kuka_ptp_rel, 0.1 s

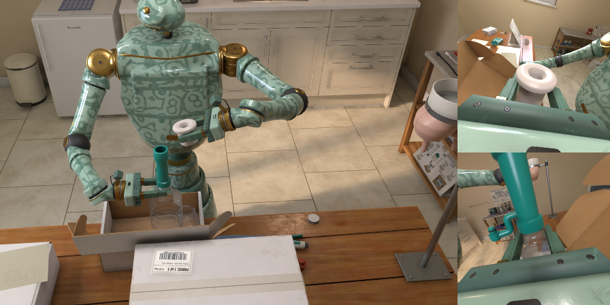R joints 38 24 -35 80 145 -77 -62, 487 -27 282, -3 100 0, 100 3 0, 44. L joints 84 40 -62 91 154 -75 -33, 488 52 499, -10 -93 -36, -99 12 -3, 53. Torso joints 387. Base. Camera 1565 87 1285, -78 7 -63, 8 100 1

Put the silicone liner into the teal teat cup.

R: PTP_REL {A1 -0.01, A2 -0.04, A3 0.00, A4 -0.13, A5 0.04, A6 -0.07, A7 -0.07}
R: GRIP(30.2)
L: PTP_REL {A1 -0.22, A2 -1.68, A3 -0.12, A4 0.25, A5 -2.38, A6 2.37, A7 1.15}
L: GRIP(52.4)
